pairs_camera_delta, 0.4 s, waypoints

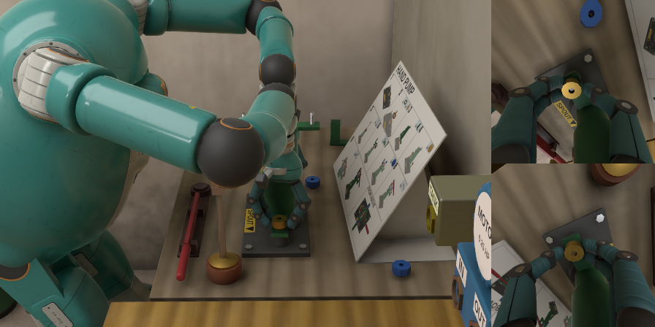R 65 105 1361, 5 90 44, -92 -13 37, 28, tips 0 -23 145, 12 22 146, -12 22 146. L 74 30 1514, 5 89 44, 84 21 -51, 29, tips 0 23 145, 12 -22 146, -12 -23 147. Base. Camera 757, -4 -90 -44

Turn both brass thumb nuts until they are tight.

R: position x=+0 y=-1 z=+1 rotation rx=-2.7 ry=-43.8 rz=-21.9 grip=-2 thumb thumb_x=+0 thumb_y=+3 thumb_z=+0 index index_x=+0 index_y=-3 index_z=+0 middle middle_x=+0 middle_y=-3 middle_z=+0 | L: position x=+0 y=+0 z=+1 rotation rx=-2.4 ry=-43.8 rz=-21.8 grip=-2 thumb thumb_x=+0 thumb_y=-3 thumb_z=+0 index index_x=+0 index_y=+3 index_z=+0 middle middle_x=+0 middle_y=+4 middle_z=+0 | base forward=+0 left=+0 turn_left=+0.0
